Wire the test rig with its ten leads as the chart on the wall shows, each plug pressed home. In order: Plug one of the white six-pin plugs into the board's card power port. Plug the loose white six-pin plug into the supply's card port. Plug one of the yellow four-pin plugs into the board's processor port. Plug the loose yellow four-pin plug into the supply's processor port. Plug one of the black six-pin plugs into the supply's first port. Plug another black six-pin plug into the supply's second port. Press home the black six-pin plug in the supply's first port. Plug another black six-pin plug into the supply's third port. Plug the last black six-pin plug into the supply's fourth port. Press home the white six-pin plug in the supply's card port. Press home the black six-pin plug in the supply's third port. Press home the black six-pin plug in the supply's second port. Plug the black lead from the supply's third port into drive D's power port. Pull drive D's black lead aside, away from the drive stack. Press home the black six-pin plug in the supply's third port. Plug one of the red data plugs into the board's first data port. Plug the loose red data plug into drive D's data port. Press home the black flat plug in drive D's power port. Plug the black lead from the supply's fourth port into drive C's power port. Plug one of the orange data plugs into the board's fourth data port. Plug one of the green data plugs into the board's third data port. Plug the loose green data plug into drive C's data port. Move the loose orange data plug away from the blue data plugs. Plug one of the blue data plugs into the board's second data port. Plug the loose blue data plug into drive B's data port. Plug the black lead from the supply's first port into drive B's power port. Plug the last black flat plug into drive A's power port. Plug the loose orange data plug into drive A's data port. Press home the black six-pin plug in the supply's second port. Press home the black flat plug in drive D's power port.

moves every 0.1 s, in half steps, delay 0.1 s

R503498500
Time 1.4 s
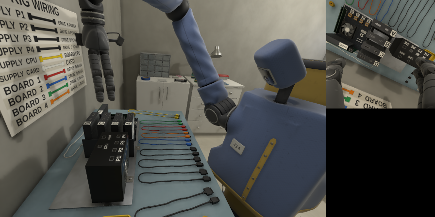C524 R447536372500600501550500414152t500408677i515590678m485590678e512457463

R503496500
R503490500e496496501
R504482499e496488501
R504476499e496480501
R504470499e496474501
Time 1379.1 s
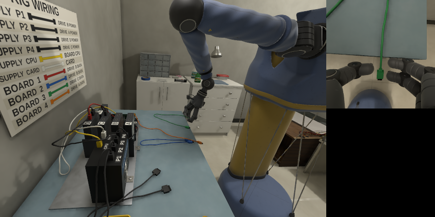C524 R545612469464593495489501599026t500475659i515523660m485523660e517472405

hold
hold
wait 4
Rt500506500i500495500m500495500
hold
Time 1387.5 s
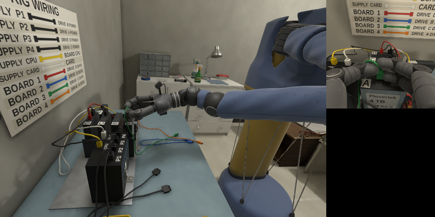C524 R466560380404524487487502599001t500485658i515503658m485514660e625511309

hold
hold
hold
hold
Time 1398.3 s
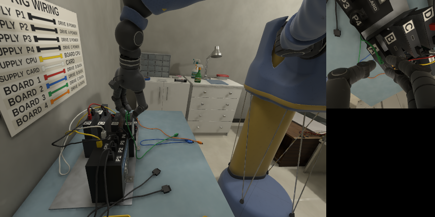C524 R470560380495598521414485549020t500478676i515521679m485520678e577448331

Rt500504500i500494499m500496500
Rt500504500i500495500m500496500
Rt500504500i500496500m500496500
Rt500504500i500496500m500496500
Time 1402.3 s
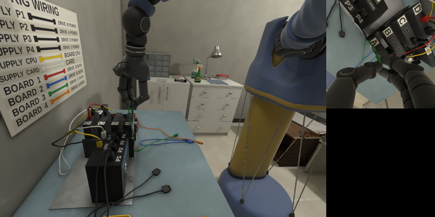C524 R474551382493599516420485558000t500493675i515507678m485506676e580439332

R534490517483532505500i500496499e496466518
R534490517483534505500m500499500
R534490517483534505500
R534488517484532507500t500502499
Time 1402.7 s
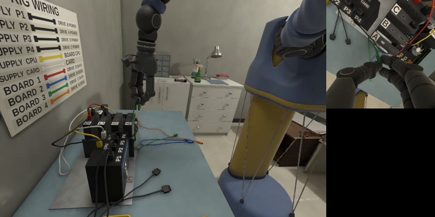C524 R480549385492600504437492577000t500493675i515507678m485506677e582429335

R531490517487534507500i500496498m500499500
R528490517489536506500
R524492519491536503500
R521494519494536500500
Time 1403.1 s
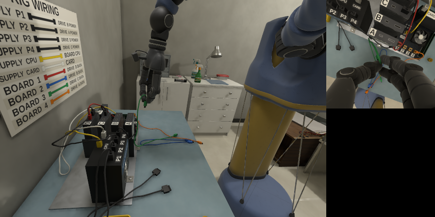C524 R487548388487599496460498591000t500492675i515507678m485506677e585423337

R520496517494536497500
R517496517494536497500e491484517
R514496520496538496500
R513496519494538494500
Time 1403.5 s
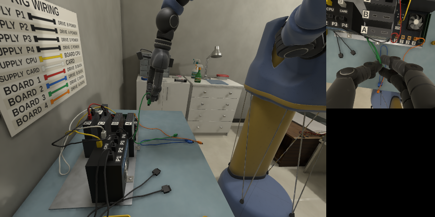C524 R490547392486599495486503599000t500492675i515507678m485506677e585418339

R510498519493536493500
R508500520494536491500
R505500520494536491500
R507498518493534490500
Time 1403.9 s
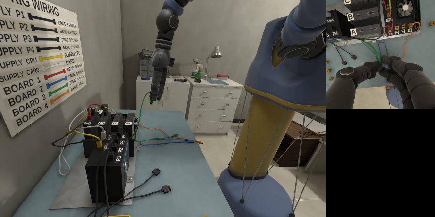C524 R492548396490599494514507599000t500492675i515507678m485506677e582415344

R505498520490534490500
R504500521490536490500
R503500520490536490500
R503500517490534490500e461482546
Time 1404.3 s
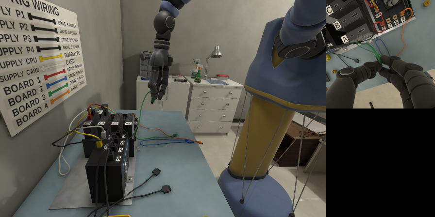C524 R493548399495599490541511591000t500492675i515507678m485506677e576411351

R503502520489534491500
R503502520489534491500
R501504521489534491500
R500502520490536493500
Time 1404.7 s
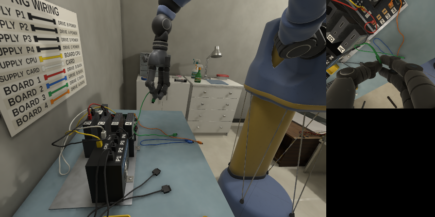C524 R493549403499599483564514576000t500492675i515507678m485506677e569406361

R501504521490536493500
R500504520489534494500
R498506521487534493500
R497506523489536491500
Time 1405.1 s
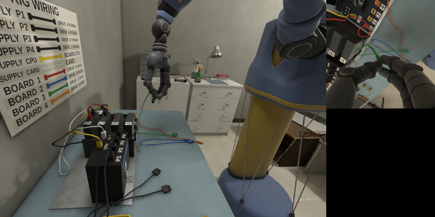C524 R493551406499597476582515555000t500492675i515507678m485506677e564404370

R494508523490536493500
R494510523490536493500
R494510523490534493500e464502552
R491512523490534493500
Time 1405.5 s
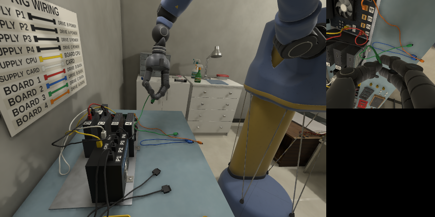C524 R491553411497595469595513530000t500492675i515507678m485506677e557403379

R488514522489536491500
R486516522490536490500
R484518524489534489500
R484518524487534490500
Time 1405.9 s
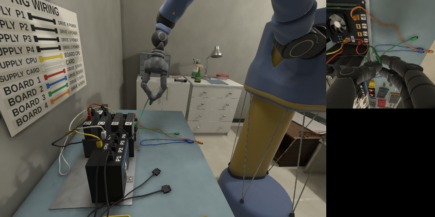C524 R488557415494593463600508503000t500492675i515507678m485506677e551403390

R483518525489534491500
R481520524490534490500e460538531
R476524521490534490500e456554512
R470530521493534487500e457552516
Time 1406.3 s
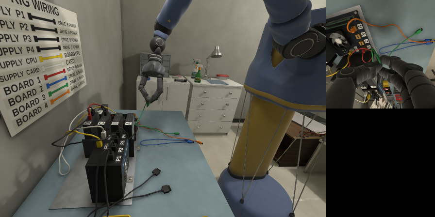C524 R484561419491590457597499477000t500492675i515507678m485506677e544407398

R460536516502530484500
R452542511509524480500
R446544502516516476500
R444544494523506475500
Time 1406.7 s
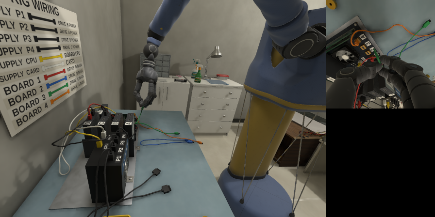C524 R475570423493591459589487456000t500492675i515507678m485506677e537416401

R444542488527502473500
R449538488526500475500
R469522494514500486500
hold
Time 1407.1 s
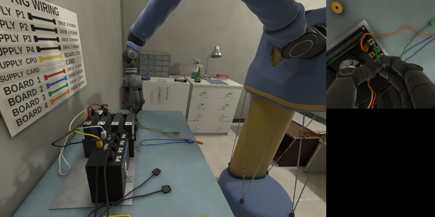C524 R463580421511596476584478451000t500492675i515507678m485506677e531427400

hold
hold
R501496501500500500500
hold
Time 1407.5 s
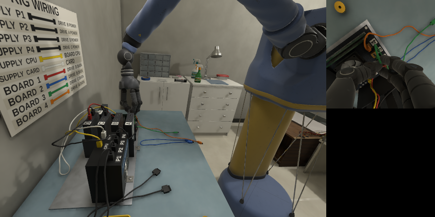C524 R462580421513597477584477450000t500492675i515507678m485506677e530428400

hold
hold
R504496501
hold
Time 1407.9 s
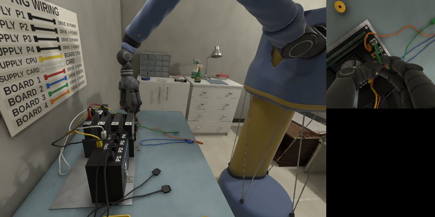C524 R462581421513597478584477450000t500492675i515507678m485506677e530428401

hold
hold
hold
hold
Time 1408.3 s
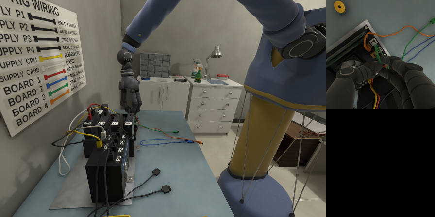C524 R462581421513597478584477450000t500492675i515507678m485506677e530428400

hold
hold
hold
hold
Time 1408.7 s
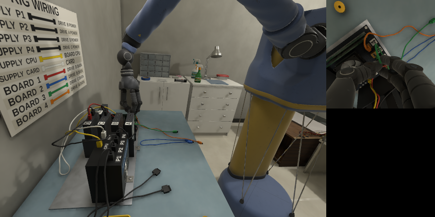C524 R462581421513597478584477450000t500492675i515507678m485506677e530428400

hold
hold
hold
hold
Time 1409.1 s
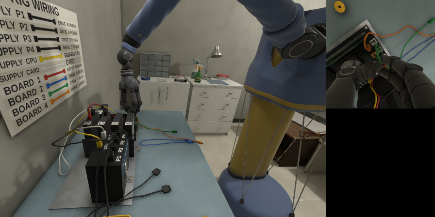C524 R462581421513597478584477450000t500493675i515507678m485506677e530428400

hold
hold
hold
hold
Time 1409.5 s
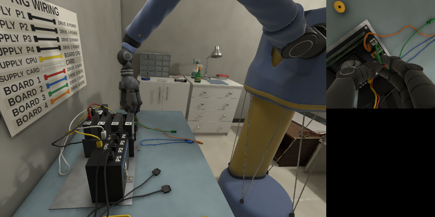C524 R462581421513597478584477450000t500493675i515507678m485506677e530428400

hold
hold
hold
hold
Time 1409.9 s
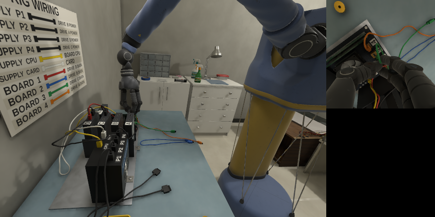C524 R462581421513597478584477450000t500493675i515507678m485506677e530428400

R493508496504504496500
R486518491509508494500
R487522493507508496500
R496518499
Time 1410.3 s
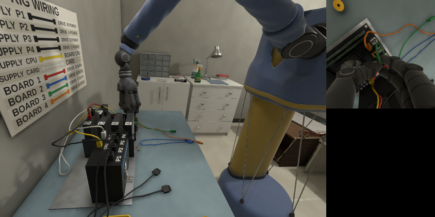C524 R460583420515597480581477447000t500493675i515507678m485506677e529430401

R500508503
hold
hold
hold
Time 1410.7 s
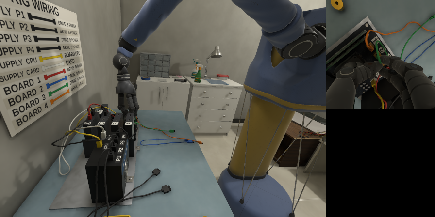C524 R459586419515597481580477445000t500493675i515507678m485506677e528432401

R501498501
hold
hold
hold
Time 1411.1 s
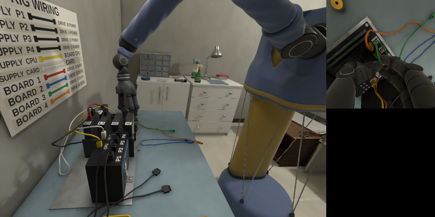C524 R459586419515597481580477445000t500493675i515507678m485506677e528432401

hold
hold
hold
hold
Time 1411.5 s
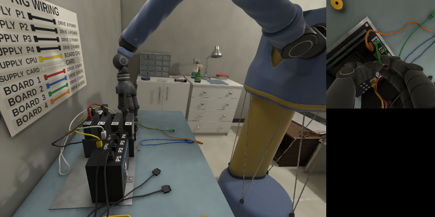C524 R459586419515597481580477445000t500493675i515507678m485506677e528432401

hold
hold
hold
hold
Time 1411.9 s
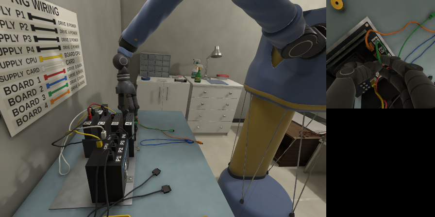C524 R459586419515597481580477445000t500493675i515507678m485506677e528432401

hold
hold
hold
hold
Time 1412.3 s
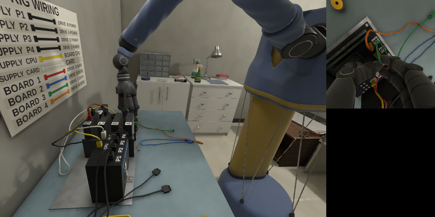C524 R459586419515597481580477445000t500493675i515507678m485506677e528432401

hold
hold
hold
hold
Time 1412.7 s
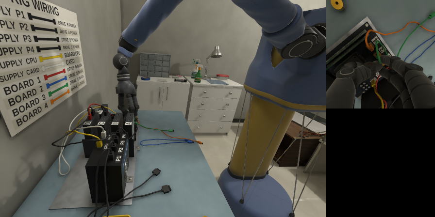C524 R459586419515597481580477445000t500493675i515507678m485506677e528432401

hold
hold
hold
hold
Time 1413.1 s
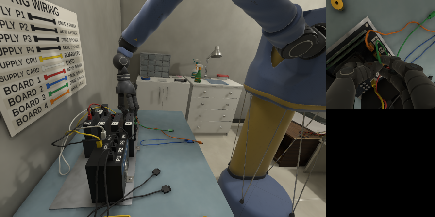C524 R459586419515597481580477445000t500493675i515507678m485506677e528432401

hold
hold
hold
hold
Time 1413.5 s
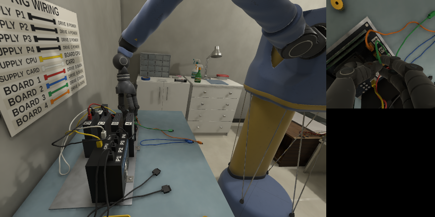C524 R459586419515597481580477445000t500493675i515507678m485506677e528432401

hold
hold
hold
hold
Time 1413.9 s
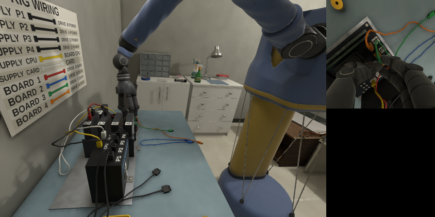C524 R459586419515597481580477445000t500493675i515507678m485506677e528432401

hold
hold
R504500504497506500500
R504504504493510501500
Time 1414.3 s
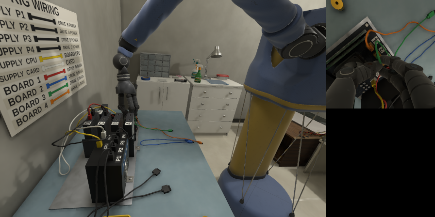C524 R459586419515597481580477445000t500493675i515507678m485506677e528432401

R503502506494508503500
hold
hold
R503498500
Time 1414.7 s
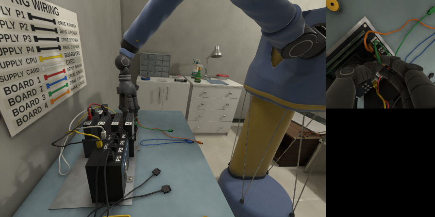C524 R460587420513597477578476442000t500493675i515507678m485506677e528431403

hold
hold
R500498503499496499500
R500498503499494499500
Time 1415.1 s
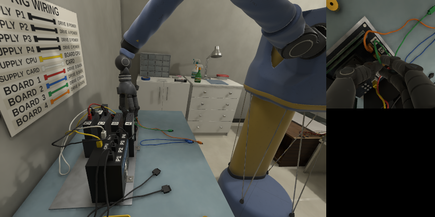C524 R460587420513597477578476442000t500493675i515507678m485506677e528431403

R501498501
hold
hold
hold
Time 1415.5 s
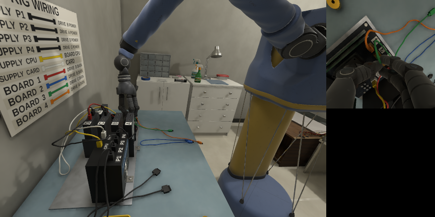C524 R459587420514596477579475444000t500493675i515507678m485506677e527432403

R503498503501498501500
hold
R501498501
R501498501
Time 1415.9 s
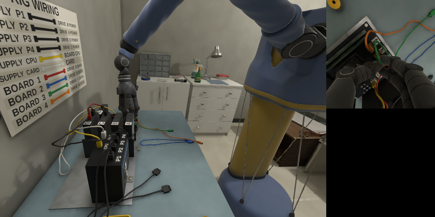C524 R460587420514597478580476444000t500493675i515507678m485506677e528432403

hold
hold
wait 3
R501500501500502500500
R503500503500504500500
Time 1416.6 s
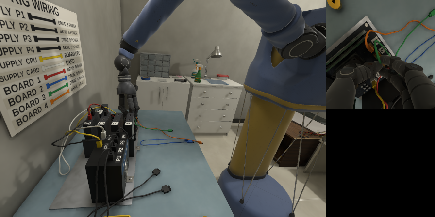C524 R459587420514597478580476444000t500493675i515507678m485506677e527432403

R503500503500498500500
R503500503500492500500
R501500501500498500500
R501500501500508500500
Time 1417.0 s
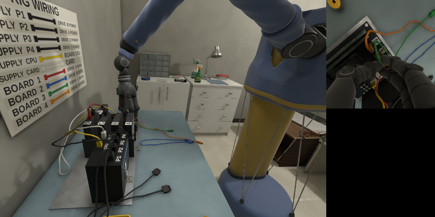C524 R459588420514597479580476446000t500493675i515507678m485506677e527433403

R503500503500502500500
R504502501500492500500
R503502503500498500500
R503502503500508500500
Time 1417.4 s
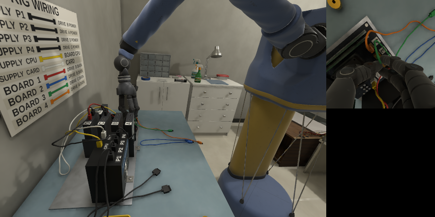C524 R460588420515597479580476446000t500493675i515507678m485506677e527433403

R503504503500504500500
R503504503499498501500
hold
hold
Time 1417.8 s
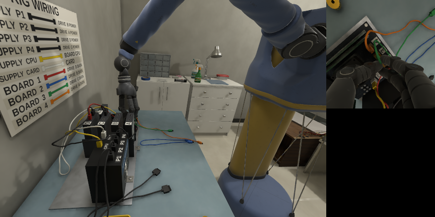C524 R459588420514597478579476444000t500493675i515508678m485506677e527433403

R501504501500502500500
R503504503500504500500
R503504503500498500500
R504504501500492500500
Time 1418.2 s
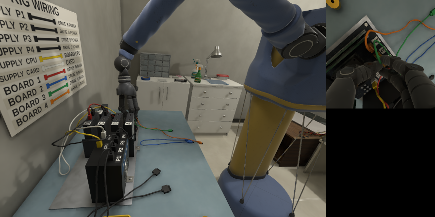C524 R459588420514597478579476443000t500493675i515508678m485506677e527433403

R503504503500498500500
R504506504500508500500
R503506503500502500500
R501506501500492500500
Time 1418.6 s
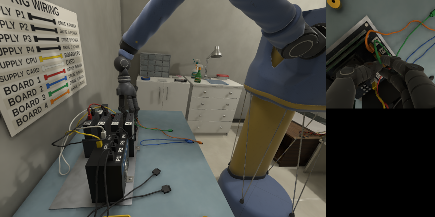C524 R459588420514597479579476444000t500493675i515508678m485506677e527433403

R503506503500496500500
R503506503499506501500
hold
R503506503500500500500
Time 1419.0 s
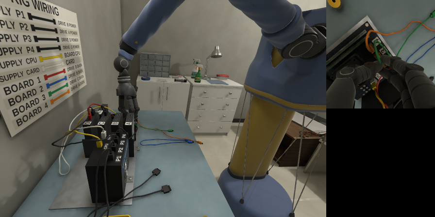C524 R459589420514597479580476444000t500493675i515508678m485506677e527434403

hold
hold
R504508501
R503508503499502501500
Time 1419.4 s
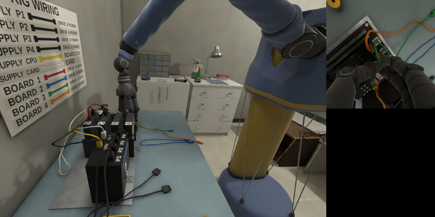C524 R459589420514597479580476444000t500493675i515508678m485506677e527434403

R503508503499500501500
R506510503499496499500
R506510503500500500500
R503512503500504500500
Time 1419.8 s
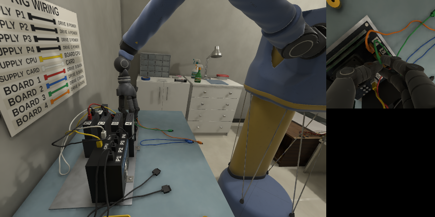C524 R459589420515597479580476445000t500493675i515508678m485506677e527434403

hold
R503508503
R504508501499498501500
R504508501
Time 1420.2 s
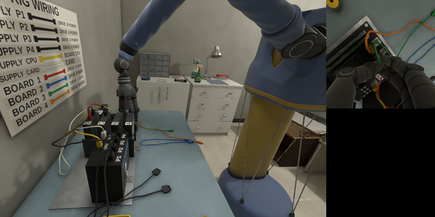C524 R459590420514597479579476444000t500493675i515508678m485506677e526434403

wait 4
R503510503
hold
hold
R504508501
R504506501t500498501i500498499m500502500
R504502501t500491502i500505500m500508501
